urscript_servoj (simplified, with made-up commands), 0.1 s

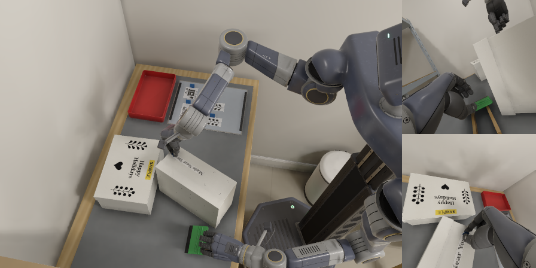R joints 36 93 -95 86 68 -89 110, 555 -202 212, -4 22 -98, 53 -82 -20, 0, tips 15 38 125, 17 52 126, 6 45 64, -10 42 57, -22 41 52. L joints -13 -7 13 99 61 -40 -51, 485 75 81, 39 -46 -80, -77 31 -56, 20, tips 15 -29 125, 21 -64 126, 4 -65 125, -12 -65 122, -28 -67 109. Torso joints 675. Base. Camera 587 379 1209, -12 -53 -84, -98 21 1
right: servoj([0.6271, 1.6245, -1.6601, 1.5039, 1.1877, -1.5558, 1.9270])
right: rq_move(255)
right: set_thumb([0.015, 0.038, 0.125])
right: set_index([0.017, 0.052, 0.126])
right: set_middle([0.006, 0.045, 0.064])
right: set_ring([-0.010, 0.042, 0.057])
right: set_little([-0.022, 0.041, 0.052])
left: servoj([-0.2190, -0.1297, 0.2196, 1.7291, 1.0666, -0.6913, -0.8819])
left: rq_move(201)
left: set_thumb([0.015, -0.029, 0.125])
left: set_index([0.021, -0.064, 0.126])
left: set_middle([0.004, -0.065, 0.125])
left: set_ring([-0.012, -0.065, 0.122])
left: set_little([-0.028, -0.067, 0.109])
set_torso([0.675])
set_base([0.000, 0.000, 0.0000])

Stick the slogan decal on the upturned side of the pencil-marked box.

right: servoj([0.6277, 1.6245, -1.6604, 1.5053, 1.1874, -1.5559, 1.9276])
right: set_thumb([0.015, 0.034, 0.125])
right: set_index([0.016, 0.056, 0.127])
right: set_ring([-0.011, 0.043, 0.057])
right: set_little([-0.021, 0.041, 0.052])
left: servoj([-0.2191, -0.1307, 0.2194, 1.7305, 1.0664, -0.6911, -0.8815])
left: set_index([0.021, -0.064, 0.125])
set_base([0.000, 0.000, -0.0004])
